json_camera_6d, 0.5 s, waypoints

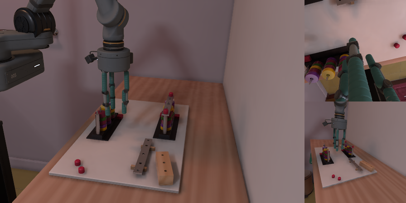R -124 23 897, -3 92 38, 34 37 -87, 47. Base. Camera 504, 3 -93 -38
{"arm": {"position": [-0.124, 0.023, 0.897], "rotation": [0.939, -0.101, 0.328, 0.341, 0.367, -0.865], "gripper": 0.047}, "base": [0.000, 0.000, 0.000]}

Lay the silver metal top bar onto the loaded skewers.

{"arm": {"position": [-0.035, 0.113, 0.836], "rotation": [0.933, -0.113, 0.341, 0.358, 0.364, -0.860], "gripper": 0.051}, "base": [0.000, 0.000, 0.000]}
